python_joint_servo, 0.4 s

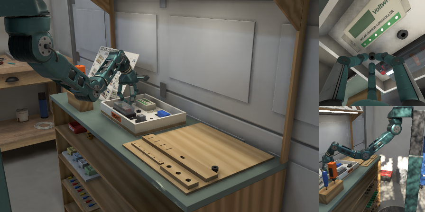R joints -33 45 73 -9 -79 -167, 578 305 896, 0 0 -100, -95 -33 0, 20, tips 0 -19 152, 15 9 153, -16 9 152. Torso joints 615. Base. Camera -148 -1057 1389, 52 79 -32, 83 -56 -1
arm.servo_j([-0.580, 0.790, 1.273, -0.166, -1.379, -2.922])
arm.gripper.move(0.020)
arm.move_thumb(0.000, -0.019, 0.152)
arm.move_index(0.015, 0.009, 0.153)
arm.move_middle(-0.016, 0.009, 0.152)
torso.move(0.615)
base.move(0.000, 0.000, 0.000)

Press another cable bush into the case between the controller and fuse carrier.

arm.servo_j([-0.580, 0.789, 1.264, -0.165, -1.372, -2.921])
arm.gripper.move(0.007)
arm.move_thumb(0.000, -0.012, 0.152)
arm.move_index(0.009, 0.005, 0.153)
arm.move_middle(-0.010, 0.005, 0.153)
